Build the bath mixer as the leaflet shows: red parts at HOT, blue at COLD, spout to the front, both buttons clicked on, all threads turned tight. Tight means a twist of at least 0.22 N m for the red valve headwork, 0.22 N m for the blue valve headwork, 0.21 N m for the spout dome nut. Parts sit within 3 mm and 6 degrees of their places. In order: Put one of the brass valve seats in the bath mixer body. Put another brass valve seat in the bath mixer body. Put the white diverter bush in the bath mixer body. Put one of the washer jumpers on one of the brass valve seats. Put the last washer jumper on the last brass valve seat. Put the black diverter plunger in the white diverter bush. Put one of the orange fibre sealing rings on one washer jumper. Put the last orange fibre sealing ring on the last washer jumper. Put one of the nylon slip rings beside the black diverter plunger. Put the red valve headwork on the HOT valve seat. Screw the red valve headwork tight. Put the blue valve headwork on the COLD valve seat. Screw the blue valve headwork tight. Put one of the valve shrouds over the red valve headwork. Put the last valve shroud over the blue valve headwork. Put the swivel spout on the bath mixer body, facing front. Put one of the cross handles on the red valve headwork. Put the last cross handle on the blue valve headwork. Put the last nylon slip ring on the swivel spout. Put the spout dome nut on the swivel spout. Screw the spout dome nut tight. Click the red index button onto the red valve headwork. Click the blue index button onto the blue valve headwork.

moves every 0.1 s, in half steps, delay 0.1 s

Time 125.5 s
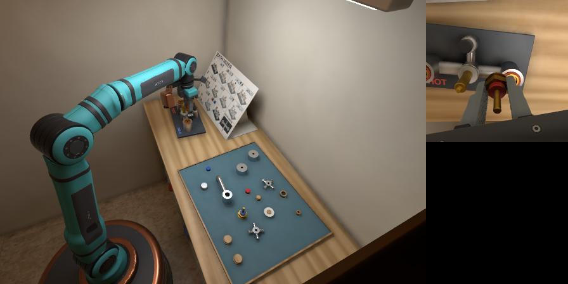C546 R466671484500600499561500421027

R446470616501482498500
R449492614500482500500
R458528596501480501500
R468556572501480501500
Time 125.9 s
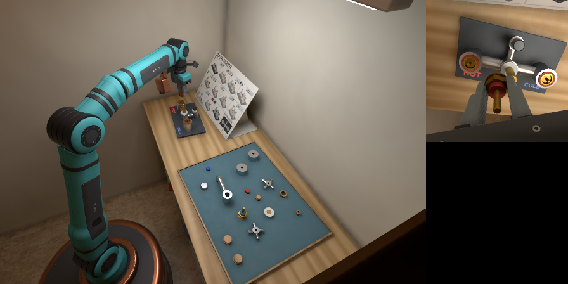C546 R457666504500600499569499428027

R480568542503484500500
R488564522500488500500
R493548507500494500500
R497532503
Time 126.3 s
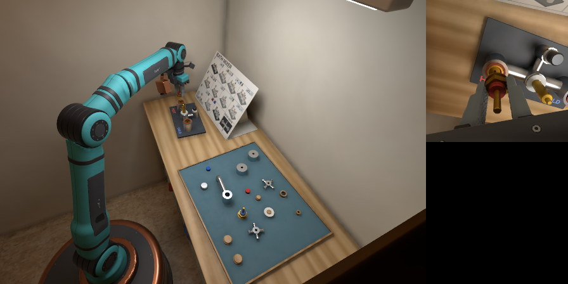C546 R454677512500600500576500435027

R499516498
R499508498
hold
hold
